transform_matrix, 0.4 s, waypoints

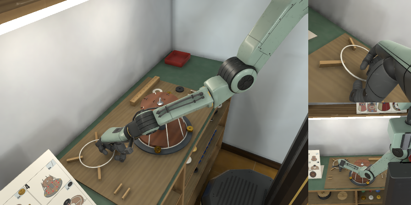R 581 454 30, 13 16 -98, 99 9 14, 18, tips 22 30 129, 23 82 131, 8 52 89, -14 49 80. Base. Camera 105 840 779, 42 -65 -63, -86 -51 -5
matrix: -0.106 0.986 0.126 0.581 0.984 0.086 0.157 0.454 0.144 0.141 -0.980 0.030; gripper: 0.018; thumb: 0.022 0.030 0.129; index: 0.023 0.082 0.131; middle: 0.008 0.052 0.089; ring: -0.014 0.049 0.080
base: 0.000 0.000 0.000

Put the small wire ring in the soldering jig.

matrix: -0.115 0.986 0.123 0.581 0.982 0.093 0.166 0.457 0.152 0.140 -0.978 0.023; gripper: 0.011; thumb: 0.022 0.035 0.129; index: 0.023 0.077 0.131; middle: 0.007 0.053 0.089; ring: -0.014 0.049 0.079
